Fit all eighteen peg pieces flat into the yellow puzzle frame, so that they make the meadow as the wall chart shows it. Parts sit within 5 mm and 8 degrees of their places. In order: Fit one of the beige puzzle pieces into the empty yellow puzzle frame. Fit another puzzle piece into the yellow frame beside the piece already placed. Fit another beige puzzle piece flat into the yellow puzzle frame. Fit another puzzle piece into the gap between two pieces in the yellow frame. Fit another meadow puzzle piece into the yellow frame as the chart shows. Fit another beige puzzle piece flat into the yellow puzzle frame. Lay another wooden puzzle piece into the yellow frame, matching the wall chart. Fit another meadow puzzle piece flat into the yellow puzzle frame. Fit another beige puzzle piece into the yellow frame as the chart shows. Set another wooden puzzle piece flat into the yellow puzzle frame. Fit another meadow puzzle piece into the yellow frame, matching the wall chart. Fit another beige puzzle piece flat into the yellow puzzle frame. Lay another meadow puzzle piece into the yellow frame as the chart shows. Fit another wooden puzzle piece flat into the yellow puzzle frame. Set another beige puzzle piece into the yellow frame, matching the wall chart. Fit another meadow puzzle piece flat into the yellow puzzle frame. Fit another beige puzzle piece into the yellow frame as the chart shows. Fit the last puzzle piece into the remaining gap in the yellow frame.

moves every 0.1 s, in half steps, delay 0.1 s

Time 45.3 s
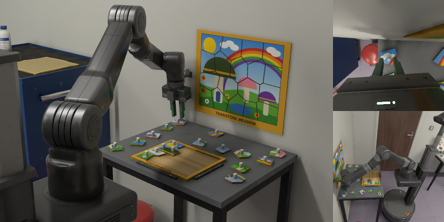C518 R513654690508599511582500443027e469548614

R501520496
R501522497
R501516497
R501508497
R499502498500500500473
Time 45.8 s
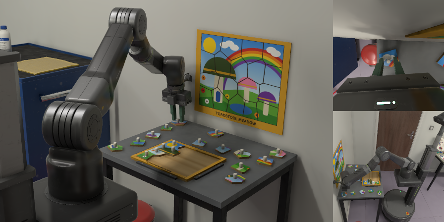C518 R513658690508599511582500443027e469550615

R499498498
hold
hold
hold
hold
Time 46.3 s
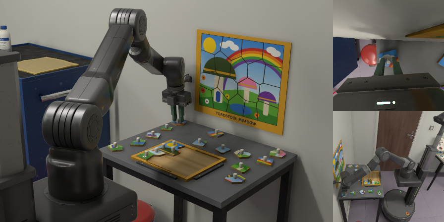C518 R513659690508599511582500443012e469551616

R499496498
R499482498
R500466494
R502454476500502500500
R503452454500506500500
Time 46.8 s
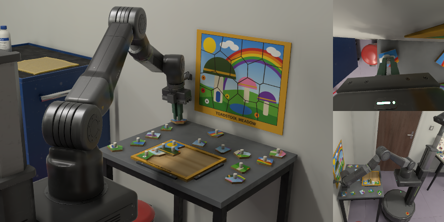C518 R513655690508599511582500443010e469549615

R504464422500510500500
R506482394500514500500
R508490380500516500500
R507492378500518500500
R506496376498518501500
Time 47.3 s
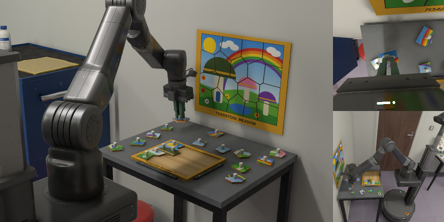C518 R514648668509599511576500435010e469531602

R506498376498516501500
R506500376500516500500
R507502378500516500500
R506504387500516500500
R504506401498514501500
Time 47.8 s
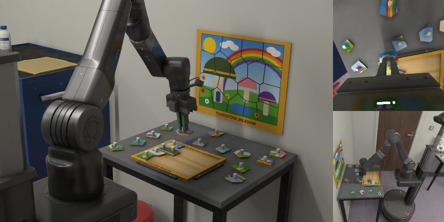C518 R517648631511599509563500422010e471516584

R502508429498510501500
R502512459
R500524483499502498500
R500532494
R499522498
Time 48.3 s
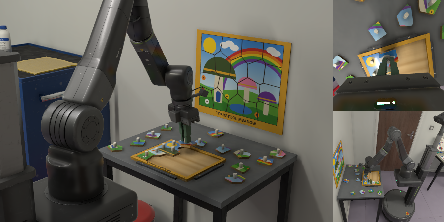C518 R518652618511599508558500418010e473516581

hold
hold
hold
R498500501
R498504501500502500500
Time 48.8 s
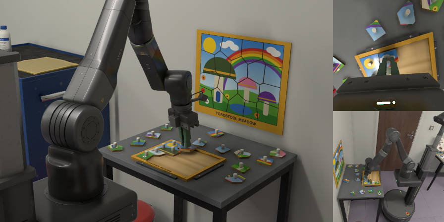C518 R518655618512599508558500418010e474517583

R499508498
R499508498
R496508501
R495506504
R497502503
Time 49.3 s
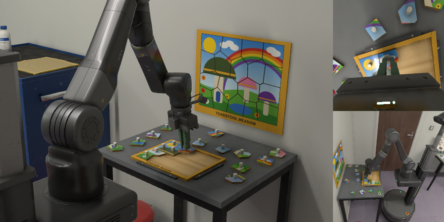C518 R517657619512599508557500418010e475519585

R498500501500500500517
hold
hold
hold
hold
hold
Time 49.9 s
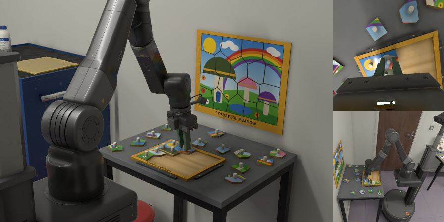C518 R517657619512599508557499418028e475519585

R499496498
R499480498
R497466499
R483468500501494502500
R463478503499486503500
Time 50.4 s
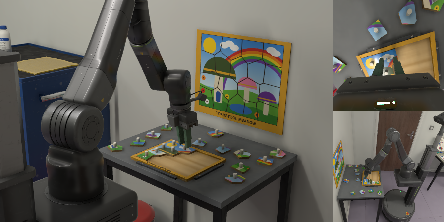C518 R516653619512599508558500418027e472516582

R434486507497478503500
R410490511495470504500
R400492511496466506500
R395494510496464506500
R396496512495464504500
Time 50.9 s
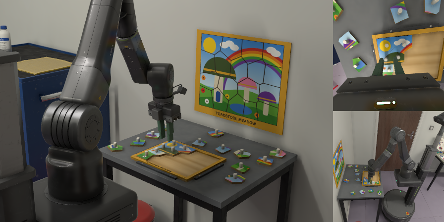C518 R498650621507600507574500433027e462512581

R396500512495464504500
R395502510494464506500
R397504510493464505500
R404504511495466504500
R416506509495470504500
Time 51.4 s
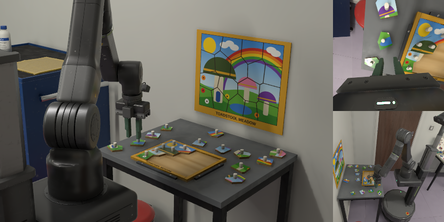C518 R467650625502600502594499465027e445511583

R441514507497480503500
R465522502498488501500
R485516499
hold
R502498499501500502500
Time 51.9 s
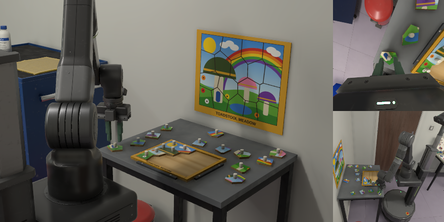C518 R455654626501600500598499478027e439513587

hold
R501500497
hold
R501510496
R501522496
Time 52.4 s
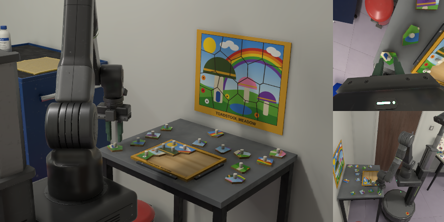C518 R455654626500600500598500478027e440513587

R501522497
R501516497
R502508499
R501504497500500500473
R499500498
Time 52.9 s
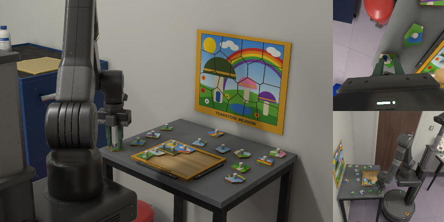C518 R456659626500600500598500478027e440516591

hold
hold
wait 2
R501496497
R501484497
R503468497500502500500
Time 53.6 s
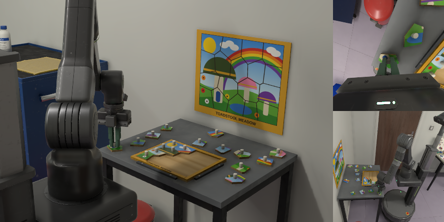C518 R456659626500600500598500478010e440516591

R516454486500512500500
R535450472500528500500
R561466452500548500500
R582484438500566500500
R594494430500574500500
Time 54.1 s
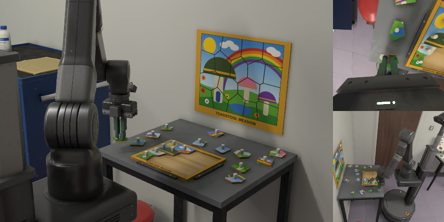C518 R463649620500600500591500458010e444509580

R597498427499576498500
R590502431499572498500
R578506440499564498500
R556510456499546498500
R533514473499526498500
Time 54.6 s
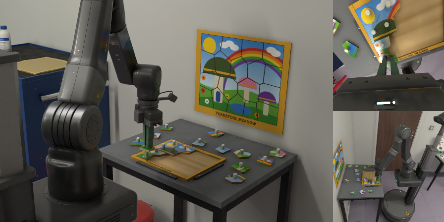C518 R487649603499600500545500411010e459507574

R513524489499512498500
R503532497
R499522498
R499506498
hold
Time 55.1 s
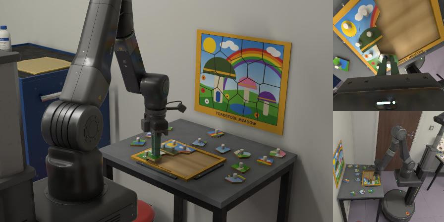C518 R492655599500600499533499406010e464511578

hold
R499502498
R499504498
R499508498
R499510498
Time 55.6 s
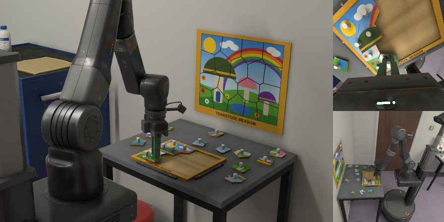C518 R492655599500600500533500406010e464511578

R496508499
R494506500
hold
R499502498503500501517
hold
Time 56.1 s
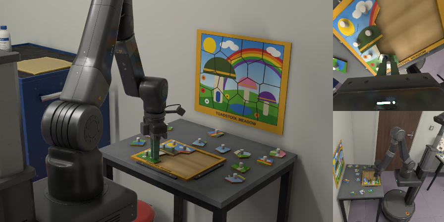C518 R491658599500600500533500406010e465512581

R499500498500500500500
hold
R500496500
R499480498
R502466499
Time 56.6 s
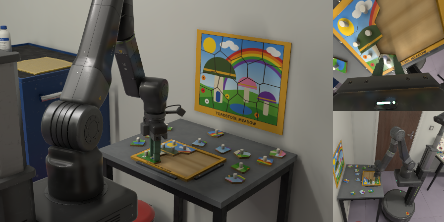C518 R491658600500600500533500406027e465512580

R517466500
R538476505
R565486510500498500500
R588492515500496500500
R602494516500496500500
